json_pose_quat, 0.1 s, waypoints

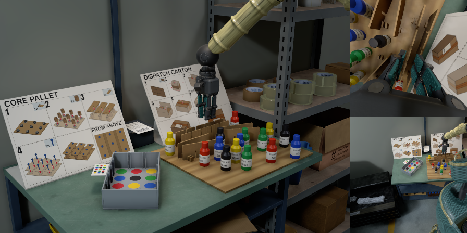R 806 -494 126, -1 0 -100, 86 -50 -1, 25. Base. Camera 368 1042 670, 33 -88 -33, -94 -35 0
{"arm": {"position": [0.806, -0.494, 0.126], "rotation": [0.004, -0.867, -0.499, 0.002], "gripper": 0.025}, "base": [0.000, 0.000, 0.000]}

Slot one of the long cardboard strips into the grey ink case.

{"arm": {"position": [0.806, -0.493, 0.125], "rotation": [0.001, -0.868, -0.497, 0.003], "gripper": 0.014}, "base": [0.000, 0.000, 0.001]}
